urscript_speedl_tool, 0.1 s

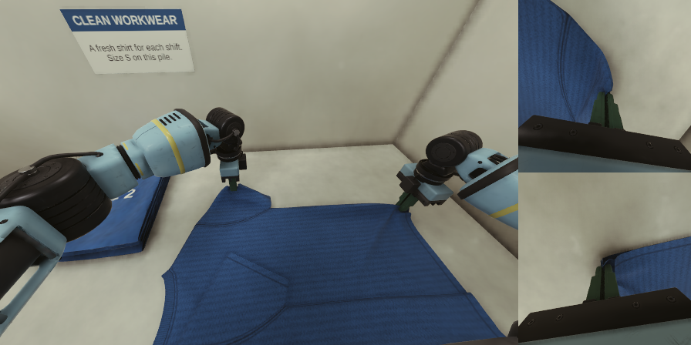R 427 448 334, 0 100 0, 10 0 -100, 3. L -80 426 394, 0 100 -1, -10 1 99, 3. Base. Head -6 43. Camera 487, 0 68 73, 100 0 0

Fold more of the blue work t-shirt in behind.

speedl(in_tool([0.000, 0.020, -0.037, 0.00, 0.00, 0.00]), a=5) # right
rq_move(244) # right
speedl(in_tool([-0.001, -0.049, -0.068, 0.00, 0.00, 0.00]), a=5) # left
rq_move(245) # left
set_base([0.000, 0.000, 0.00])
set_head([0.00, 0.00])
